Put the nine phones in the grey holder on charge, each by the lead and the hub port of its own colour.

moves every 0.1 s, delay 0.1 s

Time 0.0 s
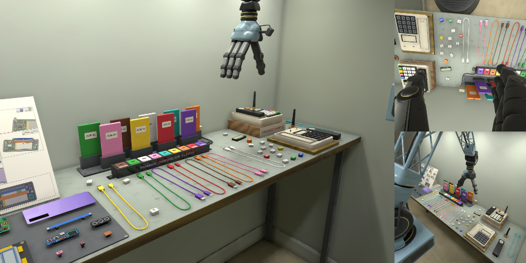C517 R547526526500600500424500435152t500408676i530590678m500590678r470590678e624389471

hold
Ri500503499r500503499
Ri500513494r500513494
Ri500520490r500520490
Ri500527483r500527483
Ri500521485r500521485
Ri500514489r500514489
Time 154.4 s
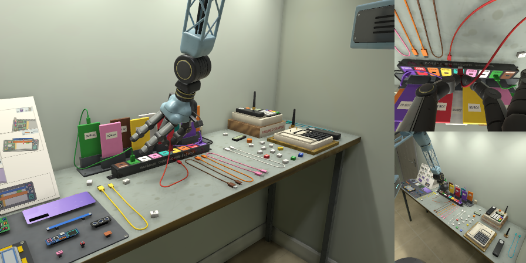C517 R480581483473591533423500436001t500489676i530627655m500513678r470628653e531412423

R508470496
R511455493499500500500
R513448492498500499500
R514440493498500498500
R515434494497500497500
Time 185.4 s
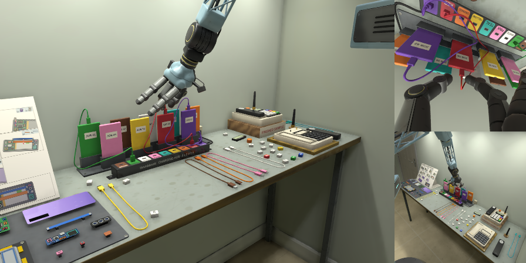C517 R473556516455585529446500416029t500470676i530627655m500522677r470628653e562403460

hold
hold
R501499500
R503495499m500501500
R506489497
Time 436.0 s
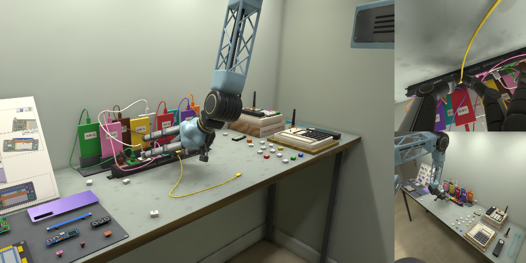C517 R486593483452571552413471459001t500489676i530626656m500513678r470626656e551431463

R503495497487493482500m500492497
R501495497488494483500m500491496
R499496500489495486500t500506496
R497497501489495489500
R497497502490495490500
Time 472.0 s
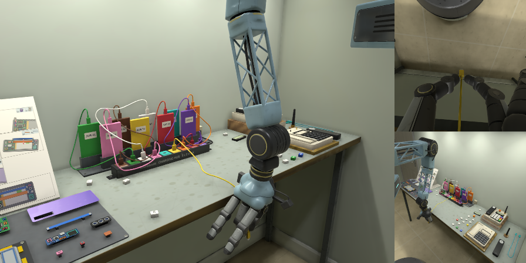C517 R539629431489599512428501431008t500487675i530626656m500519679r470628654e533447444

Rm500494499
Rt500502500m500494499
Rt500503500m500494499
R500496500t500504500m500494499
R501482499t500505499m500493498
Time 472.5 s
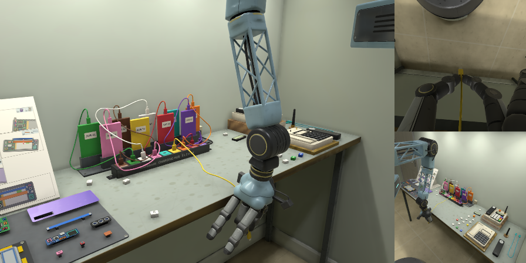C517 R539629431489599512428501431001t500489675i530626656m500513678r470628654e533447444

R502466498m500491496
R503451496t500504498e506451495
R503443496t500503497e511442496
R503440498e514438493
R502440500e515437488
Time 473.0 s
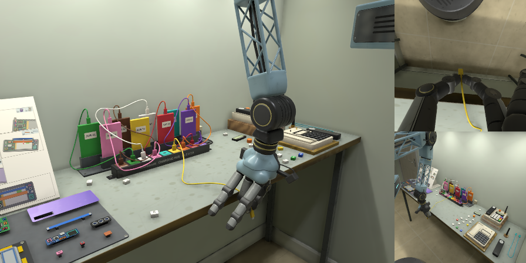C517 R540607429489599512428500431000t500489675i530626656m500512678r470628654e536428443

R500442501e516438483
R498443502e518438479
R497444504e521440475
R496444506e523441471
R495445508e524443467
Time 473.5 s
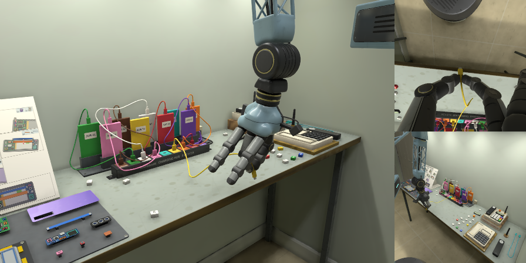C517 R539577430489599512428500431000t500488675i530626656m500512678r470628654e545396435

R492444510501501500500e526445464
R491444511502501501500e527448460
R488443515502501501500
R485441519502501501500
R480442525502501502500
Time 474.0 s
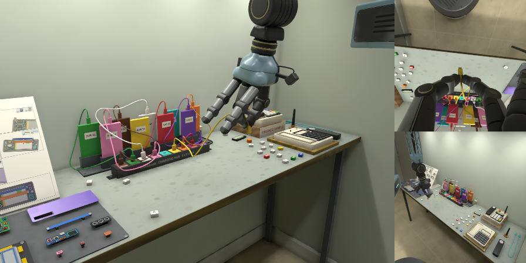C517 R535550436487598514427501431000t500488675i530626656m500512678r470628654e560367417

R477445530502501502500
R474449535503501502500
R471453538503501502500
R468459542503501502500e503495482
R466466547503501502500
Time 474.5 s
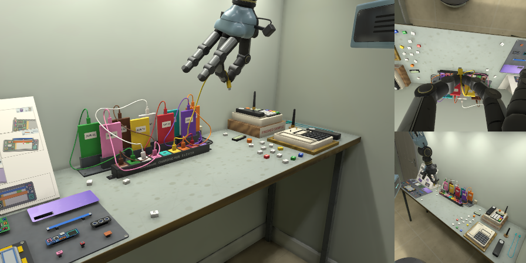C517 R521520454483597518426500433000t500488675i530626656m500512678r470628654e572353399

R464476551503501502500
R463487553503501503500
R462499555503501503500
R462509554503501503500e472528527
R459519548503500502500
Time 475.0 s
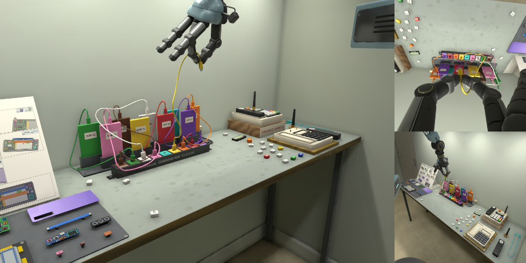C517 R502511481480595523425500434000t500488675i530626656m500512678r470628654e567358403

R455526542503500502500
R452532533503500503500
R450537523
R449541512
R448544504501500502500e463552504
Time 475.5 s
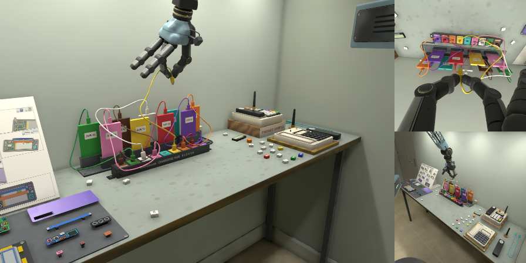C517 R477527499479594526425501434000t500488675i530626656m500512678r470628654e548379415

R451544499
R457542496
R466536495
R475530494
R485519495
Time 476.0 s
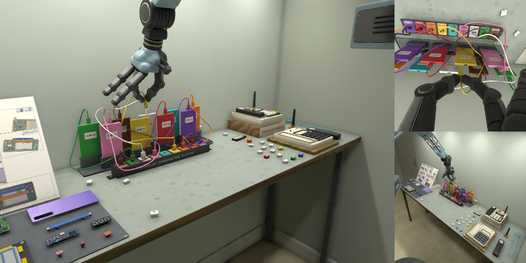C517 R456546498478594526425501434000t500488675i530626656m500512678r470628654e532404416

hold
hold
R501499500
hold
hold
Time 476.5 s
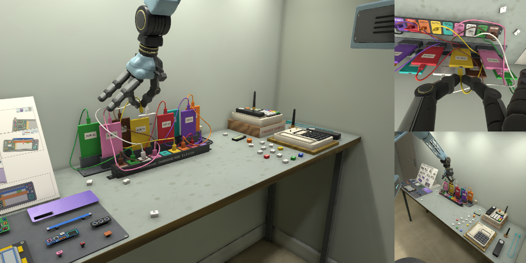C517 R452551497477594526425500434000t500488675i530626656m500512678r470628654e529409416

R500502501500501502500
R500504503500502505500
R499505503500503507500
R499505503500502507500
R500503501500501504500
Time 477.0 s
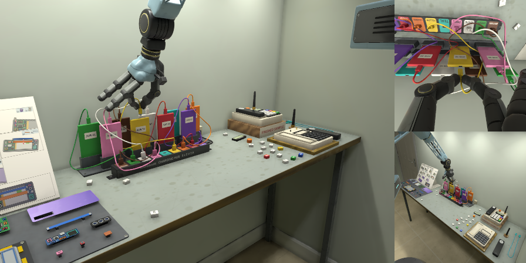C517 R452552498471592527423495437000t500488675i530626656m500512678r470628654e531409419

R500501501500501502500
hold
hold
R501500500
hold
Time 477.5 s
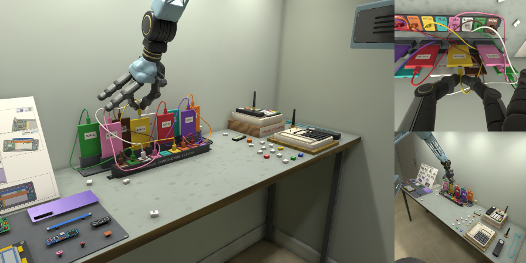C517 R451553498469591528422493437000t500488675i530626656m500512678r470628654e532408422

hold
R500503501500499500500
R499505501501498499500
R499505502501498499500
R498503501
R500503501
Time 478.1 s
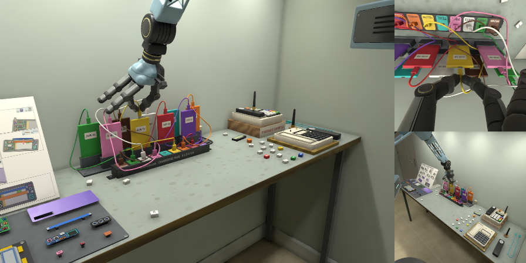C517 R451555499469591528424494436000t500488675i530626656m500512677r470628654e532410422

R501504500
R501505499
R501506499
Rt500501501m500495499
Rt500502501m500494499
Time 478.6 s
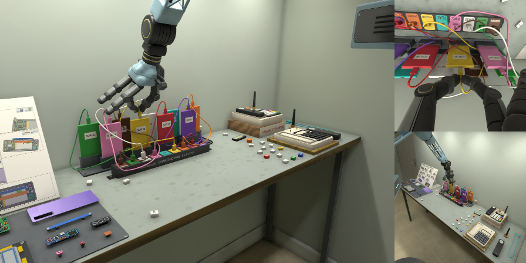C517 R451555499469591528424494436000t500489674i530626656m500512677r470628654e531410422

Rt500503501m500495499
Rt500504501m500494499
Rt500505500m500493498
hold
hold
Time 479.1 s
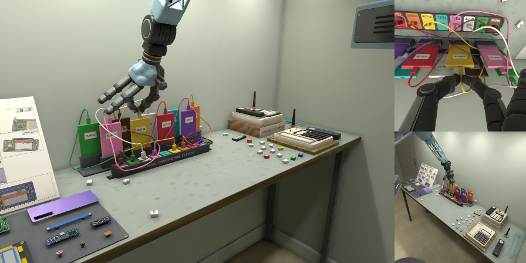C517 R451555499469591528424494436000t500490676i530626656m500513678r470628654e532410423

R502505498500503502500
R503506498500505503500
R503506498500504502500
hold
hold
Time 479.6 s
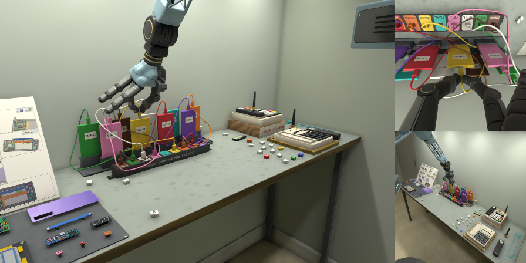C517 R451555499467590530421491439000t500490676i530626656m500513679r470628654e532409422

hold
hold
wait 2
R500506498500502500500
R500507498500503499500
R500508498
